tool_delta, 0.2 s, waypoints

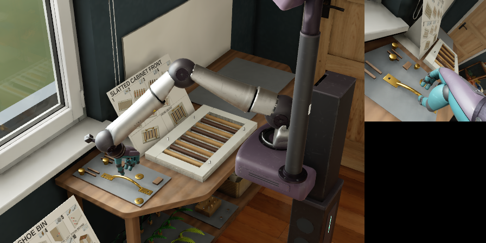R -226 1300 1643, 0 100 0, 48 0 88, 22, tips 15 28 124, 24 65 125, 6 65 125, -10 40 66, -21 39 60. Base. Camera 1382, -1 55 83, 100 1 0

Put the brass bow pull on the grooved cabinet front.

R503502515500500502501t500500500i500500500m500500500r500500500l500500500 B500500500
